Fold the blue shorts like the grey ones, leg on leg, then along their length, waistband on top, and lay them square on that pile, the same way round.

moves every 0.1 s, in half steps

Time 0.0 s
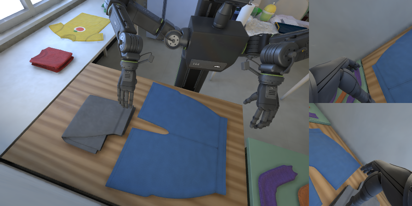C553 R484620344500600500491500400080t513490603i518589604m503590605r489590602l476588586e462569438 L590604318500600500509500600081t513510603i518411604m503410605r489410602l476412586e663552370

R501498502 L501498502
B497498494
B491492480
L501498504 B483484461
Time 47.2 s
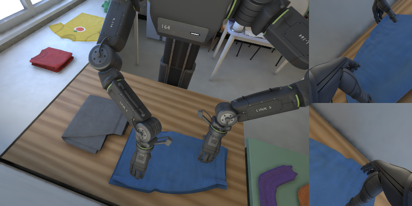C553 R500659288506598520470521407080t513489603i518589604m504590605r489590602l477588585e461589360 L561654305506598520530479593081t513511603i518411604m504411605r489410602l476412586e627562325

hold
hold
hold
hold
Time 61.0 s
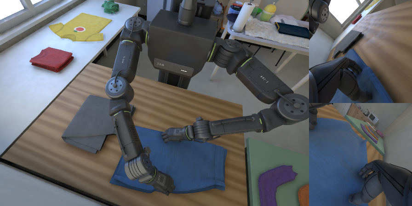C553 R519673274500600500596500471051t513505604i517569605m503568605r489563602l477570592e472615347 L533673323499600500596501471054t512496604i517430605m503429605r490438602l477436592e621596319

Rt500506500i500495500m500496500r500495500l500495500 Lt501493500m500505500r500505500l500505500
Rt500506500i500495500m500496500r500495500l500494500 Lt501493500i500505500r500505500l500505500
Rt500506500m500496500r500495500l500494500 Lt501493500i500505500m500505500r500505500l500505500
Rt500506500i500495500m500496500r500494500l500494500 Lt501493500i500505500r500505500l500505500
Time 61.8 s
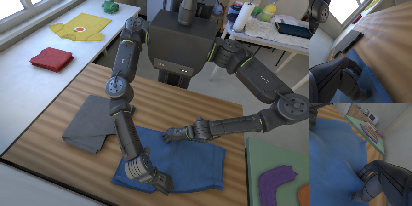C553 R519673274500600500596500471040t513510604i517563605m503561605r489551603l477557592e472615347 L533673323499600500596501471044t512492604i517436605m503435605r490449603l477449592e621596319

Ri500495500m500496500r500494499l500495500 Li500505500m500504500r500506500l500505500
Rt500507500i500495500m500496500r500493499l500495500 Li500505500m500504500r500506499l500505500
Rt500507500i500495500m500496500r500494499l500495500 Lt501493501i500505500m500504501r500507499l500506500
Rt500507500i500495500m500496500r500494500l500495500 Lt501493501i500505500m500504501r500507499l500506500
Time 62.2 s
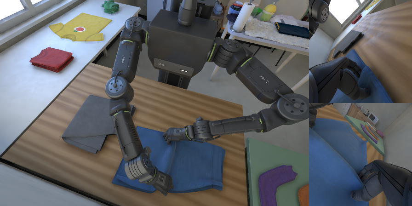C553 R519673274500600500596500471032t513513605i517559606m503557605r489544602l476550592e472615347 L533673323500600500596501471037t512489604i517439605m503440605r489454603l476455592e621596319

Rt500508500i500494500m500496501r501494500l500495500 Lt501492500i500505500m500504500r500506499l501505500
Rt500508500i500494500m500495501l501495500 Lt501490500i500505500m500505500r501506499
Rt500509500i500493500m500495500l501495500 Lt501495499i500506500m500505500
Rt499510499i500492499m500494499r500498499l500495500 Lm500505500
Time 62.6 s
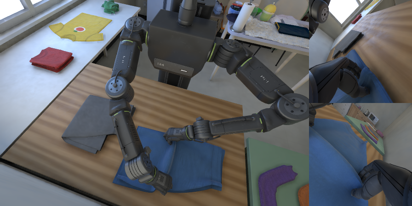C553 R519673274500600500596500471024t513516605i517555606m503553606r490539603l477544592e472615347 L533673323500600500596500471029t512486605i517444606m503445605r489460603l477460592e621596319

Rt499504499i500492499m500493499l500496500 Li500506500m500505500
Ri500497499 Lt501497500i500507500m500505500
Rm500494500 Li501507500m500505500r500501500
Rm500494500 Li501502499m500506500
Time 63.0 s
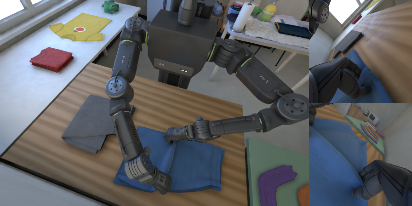C553 R519673274500600500596500471019t513518605i517551605m503547606r489538602l477540592e472615347 L533673323499600500596501471025t512487605i517449607m503449606r490461602l477460592e621596319

Rt499506500i500499500m500499500r500503500l500501500 Li500501499m500506500
Rt501521495i500492497m501496497r500504500l500504500 Lm500506500
Rt503534488i499485494m501492495 Lt501487499i500506499m500502499r500496500l500496500
Rt504540480i499480491m501489494r500501500l500502500 Lt503472494i499513496m501505497
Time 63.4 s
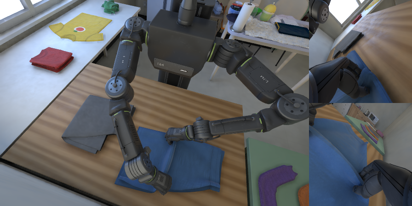C553 R519673274500600500596500471006t514527603i517547604m503545604r490541602l477543592e472615347 L533673323500600500596500471020t512485605i518451605m503454605r490461602l477460592e621596319

Rt503533483 Lt505460485i499520492m501509495r500498500l500498500
Rr500499500l500499500 Lt505461482i499520490m501510495r500501500l500501500
Rt504531483i499482492m501490496r500498500l500498500 Li499519491m501510496r500503500l500502500
Rt504532483i499481492m501489496 Li500520491r500504499l500502500
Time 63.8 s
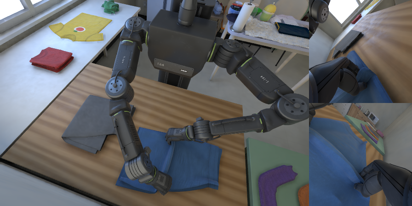C553 R519673274500600500596500471003t514530603i518547604m504544604r489542602l477543592e472615347 L533673323500600500596500471005t512474603i517456605m505457604r489458603l477458592e621596319

Ri499481491r500498500l500498500 Lt505466482i499520490m499511495l500502500
Rt503533482i497480491m498488495r500497500 Lt505465482i498521490
Ri498480490l500498500 Lt505464482
Lm497511495
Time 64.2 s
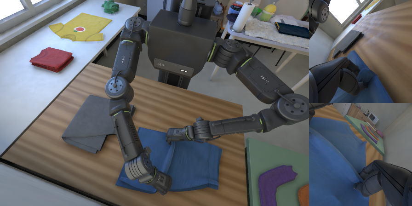C553 R519673274500600500596500471002t515529603i518546605m506544605r489540603l476540592e472615347 L533673323500600500596500471005t513475604i518457605m507458604r489459603l477460592e621596319

Rt503534481i498480490m498488494 Lt505463481i498521489
Lm498511495
Ri498479490m499487494 Lm498512495
Rt503534481 Li498521489m500512494
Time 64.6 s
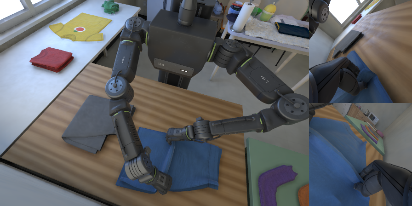C553 R519673274500600500596500471002t515530603i518546605m503543605r489540603l476540592e472615347 L533673323500600500596500471004t512475604i517458605m503459605r489459603l477460592e621596319

Rt503535481 Lt506462481i498522489
Ri498479489m500487493
Lt506461480i498522488m502512494
Ri498478489 Lm502512494
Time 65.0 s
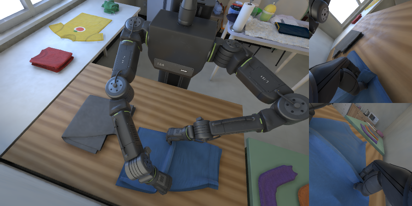C553 R519673274500600500596500471002t515530604i517546606m503543606r489540603l476540592e472615347 L533673323500600500596500471004t512476604i517459605m503460605r489460603l477460592e621596319

R497508503 L499508502t506460479
R497500503t503536480 L501500504
R497492505 L501490504
R498478508 L500478506
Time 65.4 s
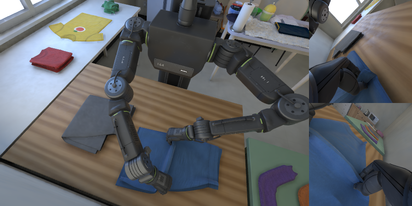C553 R519672274500600500596500472002t515530604i517546606m503543606r489540603l476540592e472615347 L533672323500600500596500471004t512475604i517459605m503459605r489460603l477460592e621596319

R500466508i499477489m502486493 L501466511
R501454511 L501456513
R503448511i498476488 L501450513m502513493
R501446511t504537478m503486492 L501446511i497522488
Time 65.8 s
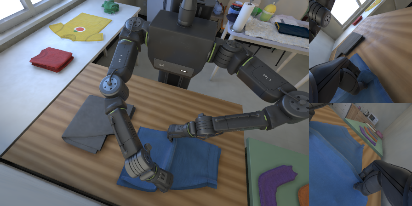C553 R519666275500600500596500471002t515529604i518545606m502542606r489540603l476540592e467613347 L534666324500600500596500471004t512475604i517459605m503460606r489460603l477460592e623594320

R501446511i498476488e486486498 L501446511t506460479e511472505
R501446511e482474497 L501446511
R501446511e482470497 L501446511
R501448511 L501450511t506459479
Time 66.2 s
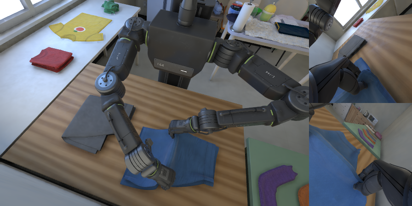C553 R520658277500600500596500472002t515529604i518545606m502542606r489539603l476540592e464609347 L534658325500600500596500471004t512475604i518459605m503459606r489460603l477460592e625589321

R501450511 L499452510
R501456511t503538478 L499458510
R502462509 L500464508
R500474506 L500474508i496523487
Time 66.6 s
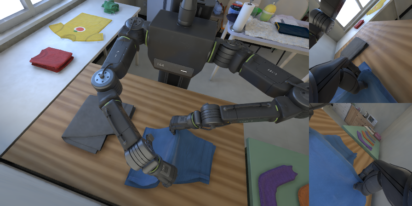C553 R520651278500600500596500471002t515529604i518545606m502542606r489539603l476540592e462606347 L534651327500600500596500471003t512475605i518458605m503459606r489460603l477460592e626587322

Rm503486492
hold
hold
R499498504
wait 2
R498490506 L500490506
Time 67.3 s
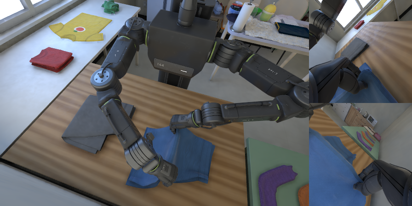C553 R520650278500600500596500471002t515529604i518545606m502542607r489539603l476540592e461605347 L534650327500600500596500471003t512475605i518458605m503459606r489460603l477460592e627586322

R500480506 L500482508
R502470509500498500500 L501472511498498499500
R503464511 L501466513
R503460513 L501460513
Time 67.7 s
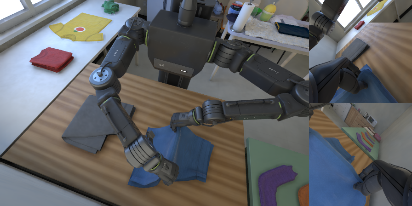C553 R521646279500600500596500472002t515529604i518545606m502542607r489539603l476540592e460604347 L534647328500600500596500472003t512475605i518458605m503459606r489460603l477460592e628585323

R504458516 L502456515500498500500
R504454516 L502452515e508478508
R504450516500498500500 L502450517e508476508
R504446517 L502448517500498500500e508478508
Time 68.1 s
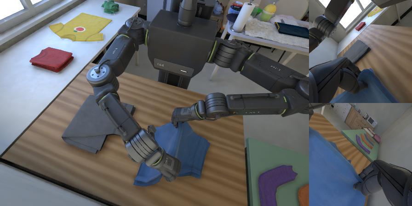C553 R521640280500600500596500472002t515529604i518545606m502542607r489539603l476540592e459601347 L535640329500600500596500473003t512475605i518458605m503459606r489460603l477460592e629582324

R506446518 L501446519e510478509
R506444518500498500500 L503444519e508478510
R506442518 L503442519500498500500
R506442518500498500500 L503442519
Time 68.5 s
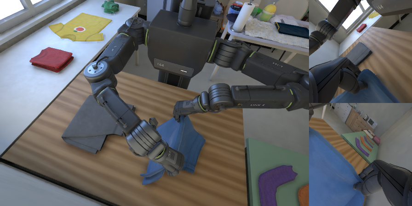C553 R522632283500600500596500473002t515529604i518545606m502542607r489539603l476540592e457597347 L535631332500600500596500473003t512475605i518458605m503459606r489460603l477460592e631578326

R506442518e496468501 L503442519
R506442518500498500500e494458498 L503442519500498500500
R504442517e496450501 L504444517e504482507
R504444517500498500500e498454501 L502446517500498500500e504480509
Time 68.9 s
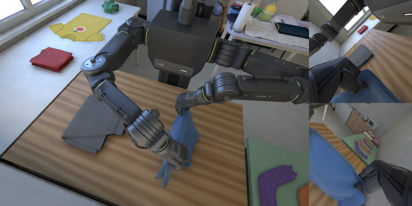C553 R523623285500600500597500474002t515529604i518545606m502542607r489539603l476540592e456591347 L536623334500600499597500474003t512475605i518458605m503459606r489460603l477460592e632575328

R504446517500498500500e499462502 L502448517
R504448516e499462504 L502450517
R504450516e498458506 L502450517501498498500
R504454516500498500500e501460504 L502454517
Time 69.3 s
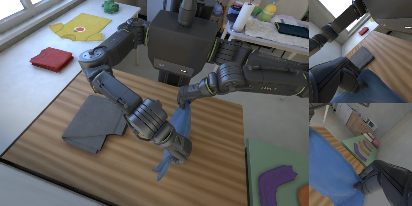C553 R524615287500600500597500475002t515529604i518545606m502542607r489539603l476540592e456584348 L537615336500600500597500475003t512475605i518458605m503459606r489460603l477460592e632572330

R504458516 L502458515500498500500
R503462513 L501462513
R503468511 L501468511
R502478509 L500478508
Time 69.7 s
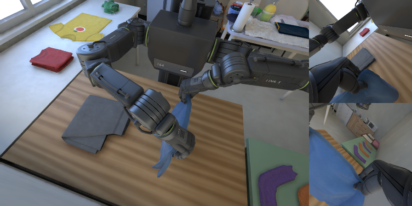C553 R525609289500600500597500476002t515529604i518545606m502542607r489539603l476540592e456580348 L537609338500600500597500476003t512475605i518458605m503459606r489460603l477460592e633570331

R500486506
hold
L499496504
hold
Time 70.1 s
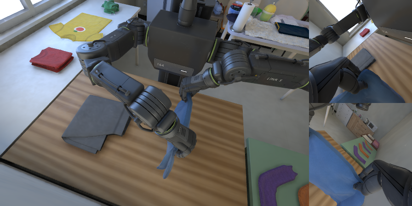C553 R525607289500600500597500476002t515529604i518545606m502542607r489539603l476540592e456579348 L537608339500600500597500476003t512475605i518458605m503459606r489460603l477460592e633569331

hold
hold
hold
L497498505
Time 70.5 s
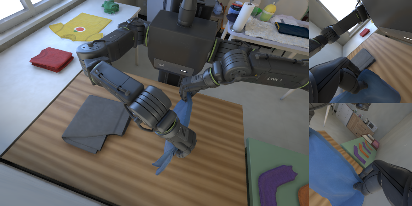C553 R525607289500600500597500476002t515529604i518545606m502542607r489539603l476540592e456579348 L537607339500600500597500476003t512475605i518458605m503459606r489460603l477460592e633569331

hold
hold
hold
hold
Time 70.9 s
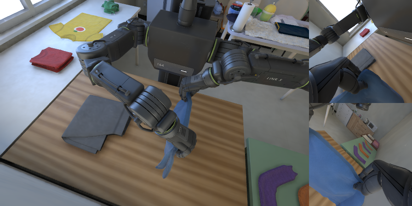C553 R525607289500600500597500476002t515529604i518545606m502542607r489539603l476540592e456579348 L537607339500600500597500476003t512475605i518458605m503459606r489460603l477460592e633569331

hold
hold
hold
hold
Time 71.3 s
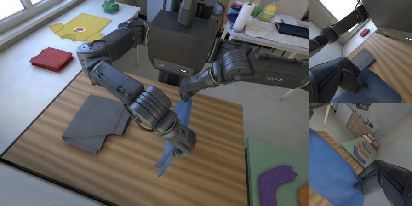C553 R525607289500600500597500476002t515529604i518545606m502541606r489539603l476540592e456579348 L537607339500600500597500476003t512475605i518458605m503459606r489460603l477460592e633569331

hold
hold
B500497500
B500487500
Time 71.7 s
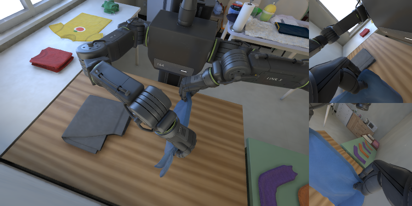C553 R525607289500600500597500476002t515529604i518545606m502541606r489539603l476540592e456579348 L537607339500600500597500476003t512475605i518458605m503459606r489460603l477460592e632569331

B500473500
L490498506501498498500 B500460500
B500449500
B500441500
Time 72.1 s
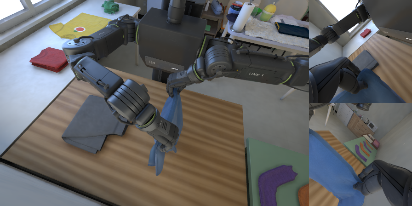C553 R510607294500600500597500476002t515529604i518545606m502541607r489539603l476540592e440579353 L522607344500600500597500476003t512475605i518458605m503459606r489460603l477460592e617568335

L499498502500500500500 B500437500
B500437500
B500441500
B500447500
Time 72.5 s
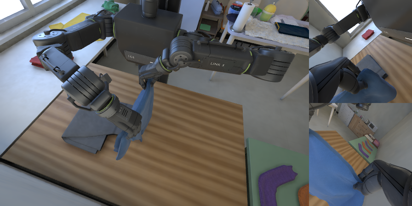C553 R485607302500600500597500476001t515529604i518545606m502541606r489539603l476540592e417579361 L497607352500600500597500476003t512475605i518458605m503459606r489460603l477460592e593569344

B500457500
B500469500
B500483500
L510500501
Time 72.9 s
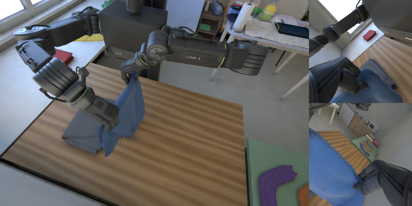C553 R471607307500600500597500476001t515529604i518545606m502541606r489539603l476540592e403579366 L483607357501600500597499476003t512475605i518458605m503459606r489460603l477460592e580569348

hold
hold
hold
hold
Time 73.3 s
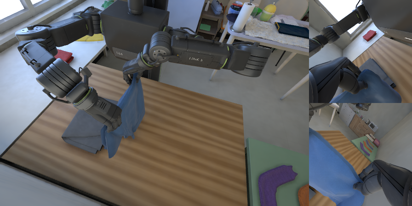C553 R473607307500600500597500476001t515529604i518545606m502541606r489539603l476540592e403579366 L485608356500600500597500476003t512475605i518458605m503459606r489460603l477460592e580569348

hold
hold
hold
hold
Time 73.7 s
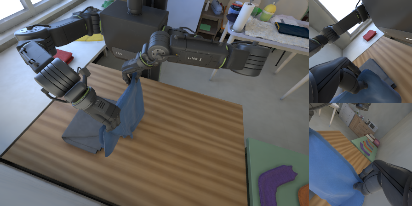C553 R472607307500600500597500476001t515529604i518545606m502541606r489539603l476540592e403579366 L484608356500600500597500476003t512475605i518458605m503459606r489460603l477460592e580569348

hold
hold
hold
hold
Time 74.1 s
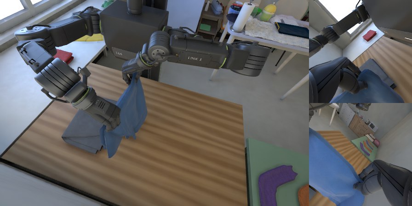C553 R472607307500600500597500476001t515529604i518545606m502541606r489539603l476540592e403579366 L484608356500600500597500476003t512475605i518458605m503459606r489460603l477460592e580569348

hold
hold
hold
hold
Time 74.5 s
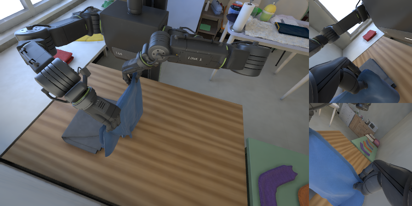C553 R472607307500600500597500476001t515529604i518545606m502541606r489539603l476540592e403579366 L484608356500600500597500476003t512475605i518458605m503459606r489460603l477460592e580569348

hold
hold
hold
hold
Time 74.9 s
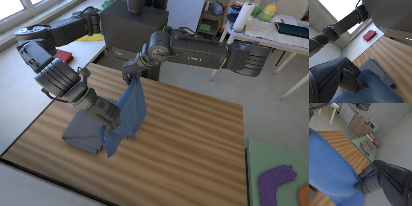C553 R472607307500600500597500476001t515529604i518545606m502541606r489539603l476540592e403579366 L484608356500600500597500476003t512475605i518458605m503459606r489460603l477460592e580569348

hold
hold
hold
hold
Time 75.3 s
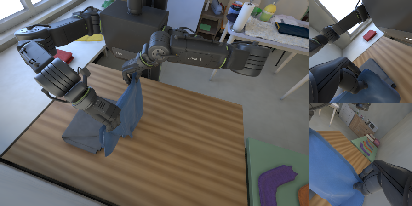C553 R472607307500600500597500476001t515529604i518545606m502541606r489539603l476540592e403579366 L484608356500600500597500476003t512475605i518458605m503459606r489460603l477460592e580569348

hold
hold
hold
hold
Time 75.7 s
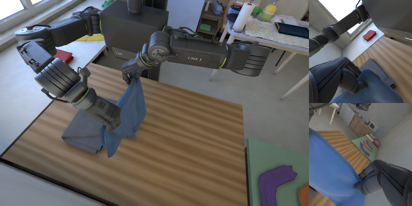C553 R472607307500600500597500476001t515529604i518545606m502541606r489539603l476540592e403579366 L484608356500600500597500476003t512475605i518458605m503459606r489460603l477460592e580569348

R491512502498500493500 L491510502498500493500
R484524500495500486500 L481524501495500486500
R475536500493500480500 L473534501495500480500
R471540501493500478500 L469538500493500478500
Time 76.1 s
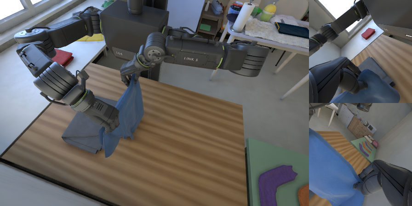C553 R471610306505600499597495476001t515529604i518545606m502541606r489539603l476540592e400583367 L483610356505600499597494476003t512475605i518458605m503459606r489460603l477460592e576567345

R470540503493500478500t503538478 L468538502493500478500
R470540503493500478500 L470540503493500478500
R470538503493500478500 L470538505493500478500
R470538503493500478500 L468538504493500478500
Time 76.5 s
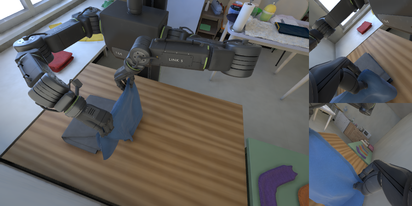C553 R467617306517598495596482477001t515529604i518545606m502541607r489539603l476540592e393591370 L478617356518598496595482476003t512475605i518458605m503459606r489460603l477460592e565564340

R468536504495500478500 L466536505493500478500e420474475
R466532505495500480500 L465534507495498480500e418474481
R463530509495500480500 L462530511494498482500
R464526511494500482500 L462526513494500482500
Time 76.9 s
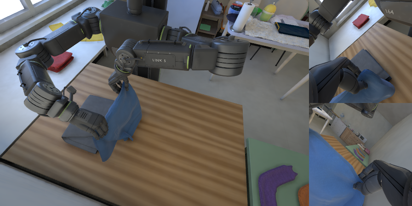C553 R462622306528596493593471477001t515529604i518545606m502541607r489539603l476540592e388599373 L473622356529596493593470477003t512475605i518458605m503459606r489460603l477460592e553560337

R462524513496500484500 L459524514496500484500
R459522514496500484500 L459522516496500484500
R461522517497500487500e471530532 L459522516495500486500
R461522517497500487500e474528530 L460520519495500486500
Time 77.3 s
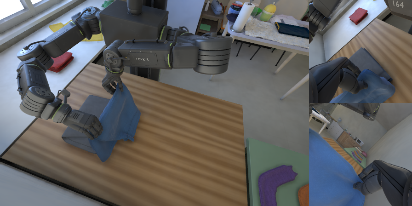C553 R456626308537593491590462478001t515529604i518545606m502542607r489539603l476540592e383606378 L467626358537592491590462478003t512475605i518458605m503459606r489460603l477460592e540558335

R462520519497500487500e476528529 L460520520497500489500
R464520520497500487500e478530529 L461520523497500489500
R464520520497500489500e477528531 L461522523496500491500
R464522520496500491500 L461522521496500491500
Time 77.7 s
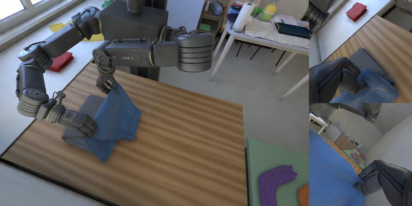C553 R450629311543590490587456479001t515529604i518545606m502542607r489539603l476540592e379610383 L461629361543590490587456479003t512475605i518459605m503459606r489460603l477460592e528557335

R464522520498500491500 L463522521498500491500
R466524520498500491500 L465524522498500491500
R466526520498500491500 L465526522498500493500
R466526520498500493500 L467526522498500493500
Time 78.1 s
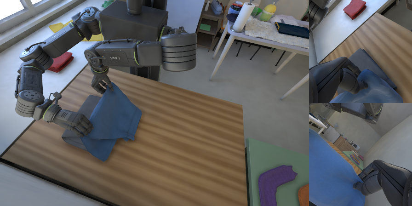C553 R445633313547587488585451479001t515530604i518545606m502542607r489539603l476540592e376614388 L455633363547587489585451479003t512475605i518459605m503459606r489460603l477460592e518558335

R466528520498500493500 L468528521498500493500e439508511
R468526519498500493500 L470526519498500493500t506459478
R478518513 L478520515
hold
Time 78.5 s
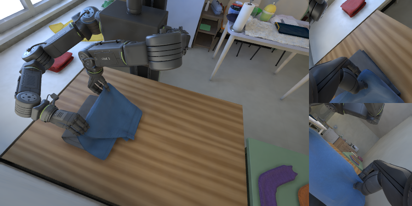C553 R440637316550585487583448480001t515530604i518545606m502542607r489539603l476540592e373617393 L450637366551585488583448480003t512475605i518459605m503459606r489460603l477460592e509559337

R497504503
R501500502
hold
hold
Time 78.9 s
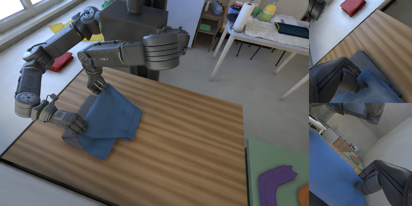C553 R439638316551585487583448480001t515530604i518545606m502542607r489539603l476540592e373618393 L449638366551585488583448480003t512475605i518459605m503459606r489460603l477460592e508559337

hold
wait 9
R499506504 L499506504
R494514507499500498500 L494512507499500498500
R485520511499500496500 L487520511499500496500
